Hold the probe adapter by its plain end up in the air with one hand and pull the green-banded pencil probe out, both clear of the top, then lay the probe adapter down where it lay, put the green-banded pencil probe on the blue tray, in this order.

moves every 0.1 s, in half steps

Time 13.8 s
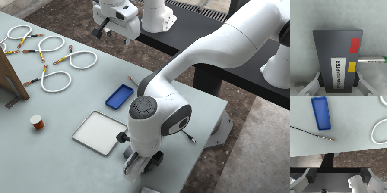C549 R472645452500600500422500562080e504547558 L497694350500600500555500584044e590599412

R505500475495500493494 L498486499
R510498448487498487487 L500470500502500501500
R515498426483498480500 L497452503507500511500
R518496413478498476481 L498442512513500519500
R520498402478498474500 L495440519515500526500
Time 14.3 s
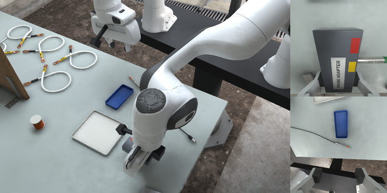C549 R475645435516598486422521560061e500550549 L497684351491599506555500584044e594593411

R520496402476498472494 L496446530518500528500
R518496403475498474500 L495452540520500529500
R518496403475498474494 L494456545521500531500
R521500403475500474500 L495462550521500531500
R524506406475500471493 L495466553521500528500
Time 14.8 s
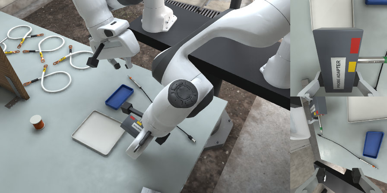C549 R481644408540585467431552550042e494558533 L495672363464591523554501584044e605581410

R533518413475498471500 L493468552519502527500
R537530421475498474494 L494474545516502524500
R539534441478500479500 L499484526511500515500
R532532464483500483500 L501494508505500507500
R515518482 L499500502
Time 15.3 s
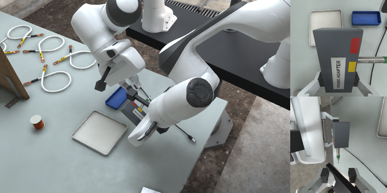C549 R489652392556569454442572538036e488568521 L495667371452582531555500584044e612576409

R505508494
hold
L500498500
hold
hold
R513514490
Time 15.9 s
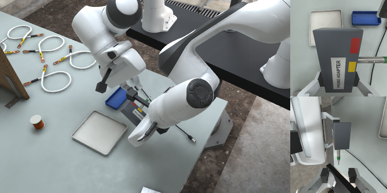C549 R490652392556568453442573537036e487569520 L495668371452582531555500584044e612577409

R524528481
R530538476501500498500
R525534476
R521528481
R519520487
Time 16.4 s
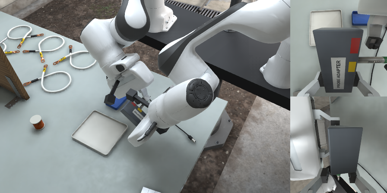C549 R496660386556568453443573538036e488575514 L495668371452582531555500584044e612577409

R508508494
hold
hold
R500500500500500500464
hold
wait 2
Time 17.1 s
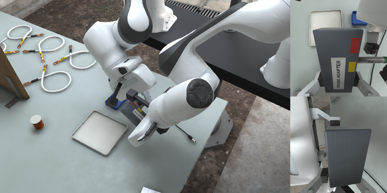C549 R497661385556568453443573538036e488576513 L495668371452582531555500584044e612577409

hold
hold
hold
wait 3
R505500507
R510500516
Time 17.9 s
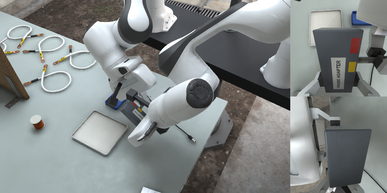C549 R497661386556568453443573538008e488576513 L495668371452582532555500583044e612577409

R519500527500500500500
R526500535
R528498539
R525498539
R516500524
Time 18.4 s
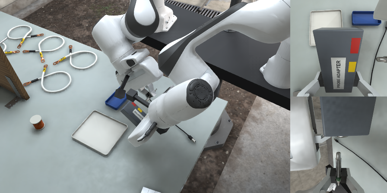C549 R503661395556568452443573538008e490569519 L495668371452582531555500584044e612577409

R506500508
hold
hold
R500500500
hold
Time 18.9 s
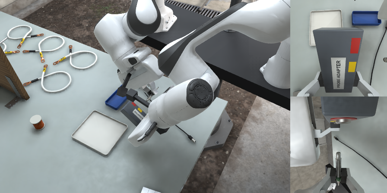C549 R504661396556568453443573538008e491569519 L495668371452582531555500584044e612577409

R491504508503500505500 L501506490497500495500
R475508521508500512500 L502520470490500484500
R462512530512500520500 L504530454483500473500
R454518537517500527500 L507532448479500469500
R450518541518500528500 L507534448477500468500
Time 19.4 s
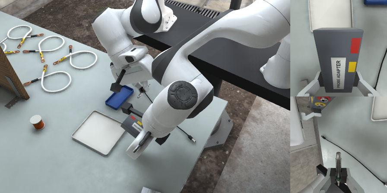C549 R495665403543581461432558545008e493566521 L496674360470593520555500583044e605581410

R446520543518500528500 L505540450477500468500
R447520542518502528500 L503546456477500468500
R450522541518502528500 L505550463479500469500
R450522541518500528500 L503554474481500473500
R448528540519500527500 L501556483485500480500
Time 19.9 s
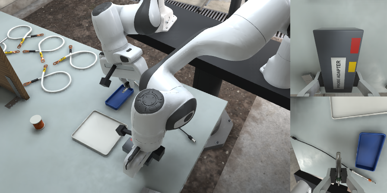C549 R481670415521595476421531553008e496563524 L497687350496600503555500584044e593594411

R454536537520500529500 L501550493492500488500
R458542535520500529500 L500536497
R464544530517500527500 L500520500
R470546524515500523500
R483536514512500517500
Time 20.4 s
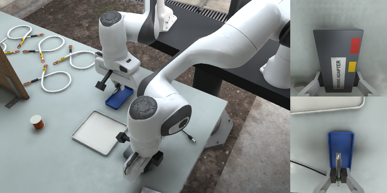C549 R471682423498600492417503556008e499565521 L497694350500600500555500584044e590600411

R493516505 L500500500500500500500
hold
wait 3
L500502500500500500524
hold
hold
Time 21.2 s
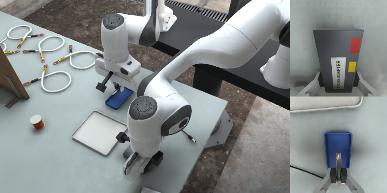C549 R470683423495600493417500556008e500566520 L497694349500600500555500584049e590600411

hold
hold
hold
R500502500 L500494500
R500518500 L500476500
R502536501 L501452498
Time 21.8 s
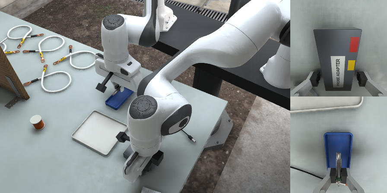C549 R470684423495600493417500556008e500567519 L497693350500600500555500584068e590598412

R502544501 L508430499500500500503
R500540500 L520416501500500500507
R500530500 L534414500
R500522500 L547422497500500500512
L548440499501500498500
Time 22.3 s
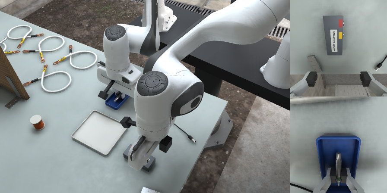C549 R470694423495600493417500556008e499571514 L504672349499600499555501584080e598583415

L538456501
L523480501
R500500500
hold
hold
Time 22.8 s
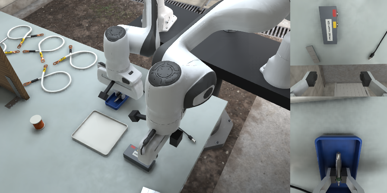C549 R470694423495600493417500556008e499571514 L510666349500600500555500584080e602577416

R500500500500500500510
R500500500500500500507
L501500498
R500500500
R500496500
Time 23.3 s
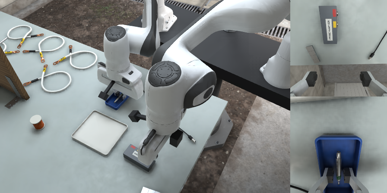C549 R470694423495600493417500556018e499571514 L510666349500600500555500584080e602577416

R500478500
R499454502500500500511
R497430510
R495418522500500500538
R491416539
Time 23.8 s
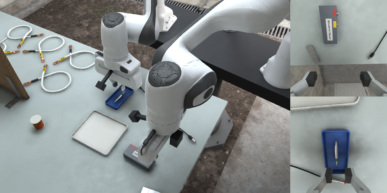C549 R470680426495600492417500556034e500564523 L510666349500600500555500584080e602577416

R488426552503500500540
R488444552503500500527
R491464542
R495484525
R496494507
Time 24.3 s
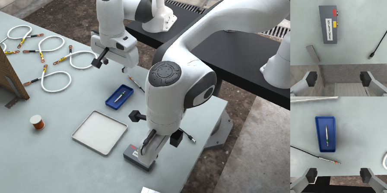C549 R467666437495600492417500556080e500555536 L510666349500600500555500584080e602577416

hold
R500500500500500500500
hold
L500500500
R500500500
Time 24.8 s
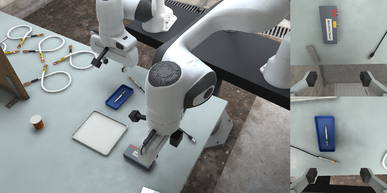C549 R467666437495600493417500556080e500555537 L510666349500600500555500584080e602577416

hold
hold
hold
hold
hold
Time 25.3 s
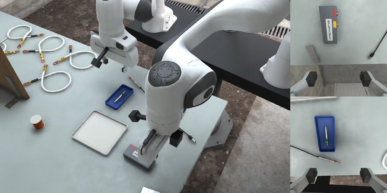C549 R467666437495600493417500556080e500555537 L510666349500600500555500584080e602577416

done
